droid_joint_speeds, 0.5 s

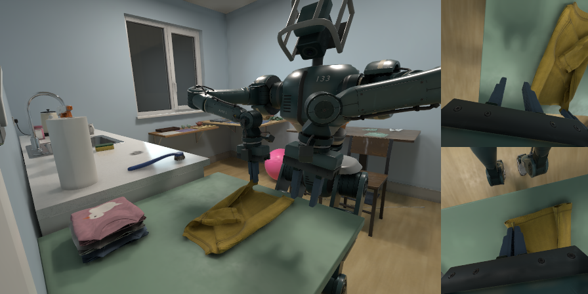R joints 93 32 -108 124 82 -72 92, 328 -76 895, 0 5 -100, -1 100 5, 2. L joints 97 45 -104 106 -83 73 60, 444 161 945, 0 -14 -99, 1 -99 14, 34. Torso joints 403. Base. Camera 897 369 1182, -66 -71 -23, -72 69 -5

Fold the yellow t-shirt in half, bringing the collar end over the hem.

[0.02, -0.51, -0.05, -0.29, 0.16, -0.38, 0.19, 1.00, 0.00, 0.00, 0.00, 0.00, 0.00, 0.00, 0.00, 0.69, 0.000, 0.000, 0.000, 0.000]
